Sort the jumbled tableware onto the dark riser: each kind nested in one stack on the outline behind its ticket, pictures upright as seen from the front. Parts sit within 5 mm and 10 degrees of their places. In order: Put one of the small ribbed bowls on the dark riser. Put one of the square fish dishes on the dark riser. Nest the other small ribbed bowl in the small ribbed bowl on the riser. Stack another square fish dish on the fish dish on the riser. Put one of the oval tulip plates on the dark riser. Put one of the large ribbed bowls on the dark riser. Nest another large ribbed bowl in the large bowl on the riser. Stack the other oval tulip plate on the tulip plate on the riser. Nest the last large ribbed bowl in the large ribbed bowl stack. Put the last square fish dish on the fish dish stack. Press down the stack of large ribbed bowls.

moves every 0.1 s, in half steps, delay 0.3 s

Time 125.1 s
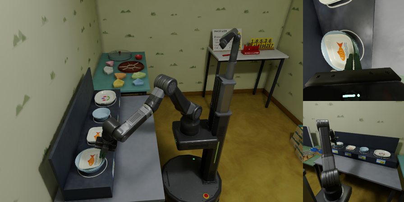C533 R426726454465594500593535508002e518637502

R502432509
R501428520
R498452552498500501500
R496484588498500504500
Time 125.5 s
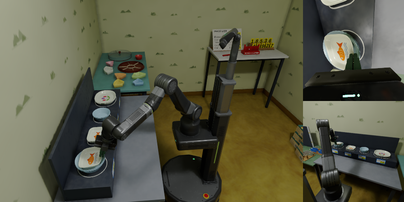C533 R426722454465594500593535508002e519636503

R495502603498500507500
R496508605499500506500
R496512605499500506500
R495516603499500506500
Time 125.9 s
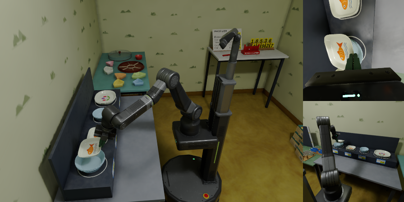C533 R426712461465594500593535507002e522630511

R497516602499500506500
R495518601499500506500
R498520594498500504500
R499524582498502504500
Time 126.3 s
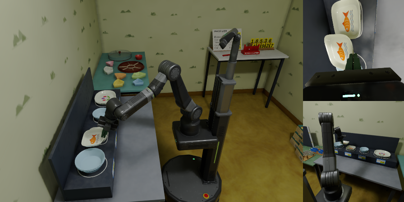C533 R424715486460592498591540507002e524624522

R498528562
R499528544500500503500
R500520523
R502506509
